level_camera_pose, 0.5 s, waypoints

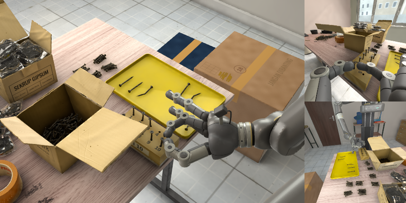R 56 665 521, -98 21 8, 8 2 100, 6, tips 0 -15 158, 30 124 157, 0 14 160, -30 124 157. Camera 1487, 3 72 70, 100 -4 0
R514666380402521508508502600006t500500500i500500500m500500500r500500500

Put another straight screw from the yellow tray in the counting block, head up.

R520655396417556502528538588006r500500501
